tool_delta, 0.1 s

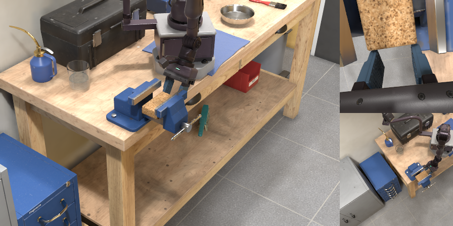R 38 1060 1554, -30 86 -42, -81 0 59, 44. Camera 1138, 1 59 81, 100 -2 0

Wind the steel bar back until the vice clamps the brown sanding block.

R506500504
